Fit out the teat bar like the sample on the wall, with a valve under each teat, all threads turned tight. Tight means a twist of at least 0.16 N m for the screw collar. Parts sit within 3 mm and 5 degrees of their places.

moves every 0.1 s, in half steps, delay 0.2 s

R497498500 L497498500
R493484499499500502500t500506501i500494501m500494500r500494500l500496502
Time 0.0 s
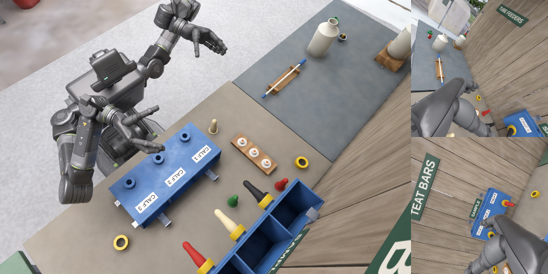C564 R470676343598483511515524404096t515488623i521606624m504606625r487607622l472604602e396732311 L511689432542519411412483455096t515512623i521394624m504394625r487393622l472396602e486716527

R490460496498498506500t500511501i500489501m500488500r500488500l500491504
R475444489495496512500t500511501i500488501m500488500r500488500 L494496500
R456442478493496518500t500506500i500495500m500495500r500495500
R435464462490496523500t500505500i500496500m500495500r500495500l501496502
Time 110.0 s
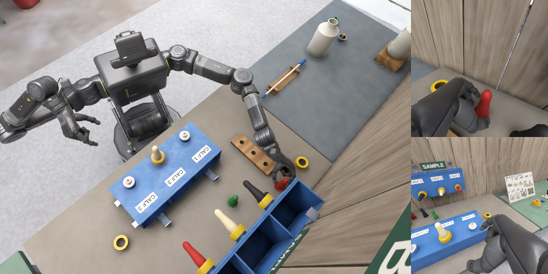C564 R407724362564577505508500400049t515502624i515590625m507543574r490540566l479539560e315740374 L594780336497573432400500505031t515485624i515422625m506457574r490460566l479461559e551749447

L499500502
hold
hold
L500502503t500497500i500502500
L499504504t500495500i500505500
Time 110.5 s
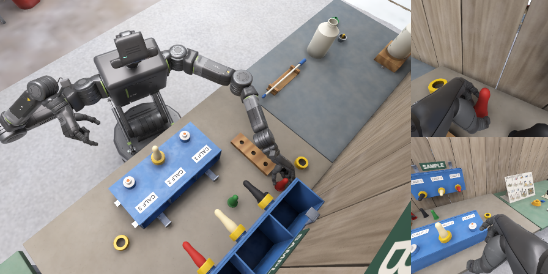C564 R407724362564577505508500400049t515502624i515590625m507543574r490540566l479539560e315740374 L594781335497573432400500504031t515485624i515422625m506457574r490460566l479461559e550750446

L499504504t500495500
Lt500495500i500505500
Lt500496500i500505500
Lt500496500
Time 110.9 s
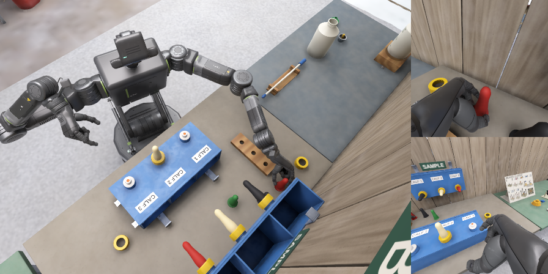C564 R407724362564577505508500400049t515502624i515590625m507543574r490540566l479539560e315740374 L594782335497573432400500504024t515481624i515426625m506457574r490460566l479461559e550751446

Lt500496500i500505500
Lt500496500i500505500
Lt500496500i500505500
Lt499500500i500501500
Lt500495499i501505499m500500499r500500499l500500499
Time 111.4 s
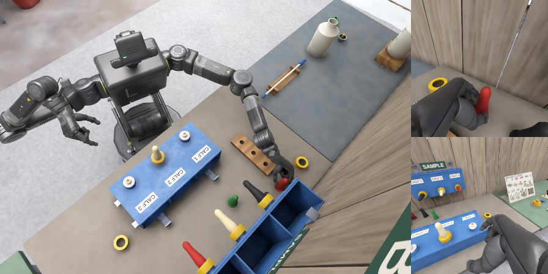C564 R407724362564577505508500400049t515502624i515590625m507543574r490540566l479539560e315740374 L594782335497573432400500504017t515476624i515431625m506457574r490460566l479461559e550751446

Lt500491498i501508498m500500497r500500497l500500497
Lt501491498l501500497
L499494502t501491498i501509498m500500497r500500497
L499474504500502500500m500500497r500500497l501499498
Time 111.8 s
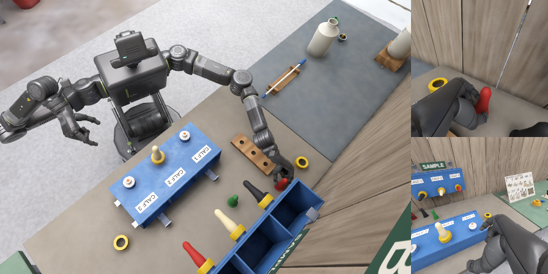C564 R407724362564577505508500400049t515502624i515590625m507543574r490540566l479539560e315740374 L594782335497573432400500504015t515475624i515433625m506457573r490460565l478460558e550751446

L493446508500506500500m500500497r500500497l500500498
L483418514500512500500m500500497r500500497l500500498
L467402519500516500500m500500497r500500497l500500498
L450398520500522500500
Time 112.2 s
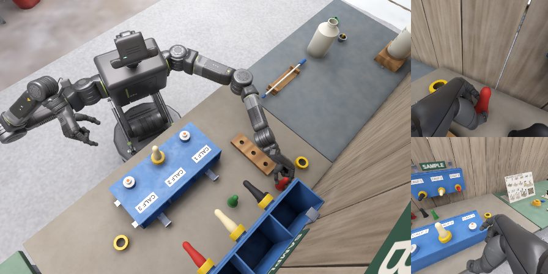C564 R407724362564577505508500400049t515502624i515590625m507543574r490540566l479539560e315740374 L594780335496573432400500505014t515474624i515434625m507456570r490460562l479460556e550749447

L436402521500524500500m500500497r500499497l500499498
L425414519500528500500
L416420517500530500500
L412428516500532500500m500499498r499499499l500499499
